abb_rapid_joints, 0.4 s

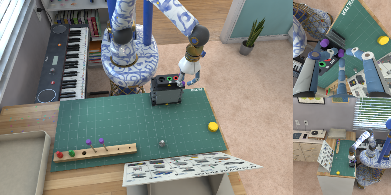R joints -20 15 25 104 -8 64 39, 375 265 165, 0 -4 -100, 99 15 -1, 26, tips 0 -22 146, 17 10 146, -19 10 146. Torso joints 515. Base. Camera 959 6 873, -59 9 -81, 12 99 2
MoveAbsJ [-19.7,14.9,24.9,103.8,-8.3,64.5,39.1], vmax, fine, tool0;
g_MoveTo 25.8;
Set_thumb [0.0,-21.8,146.5];
Set_index [16.8,10.1,145.7];
Set_middle [-18.7,10.1,146.4];
Set_torso [514.7];
Set_base [0.0,0.0,0.0];

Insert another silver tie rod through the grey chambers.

MoveAbsJ [-19.2,13.6,24.9,102.2,-7.6,67.3,38.1], vmax, fine, tool0;
g_MoveTo 33.2;
Set_thumb [0.0,-25.2,146.4];
Set_index [21.2,12.8,146.7];
Set_middle [-21.5,12.2,146.4];
Set_base [-0.1,0.2,0.0];
